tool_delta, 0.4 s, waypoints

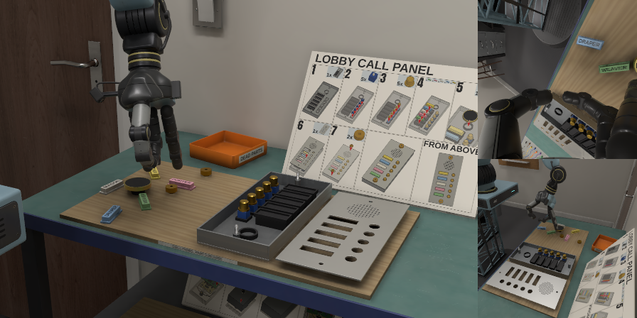R -159 429 1108, 7 89 -44, 9 44 90, 16, tips 0 -20 158, 30 125 157, 0 19 160, -30 125 157. Camera 557, 0 35 94, 100 -1 0

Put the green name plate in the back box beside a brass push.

R517546482473529572501t500500500i500500500m500500500r500500500
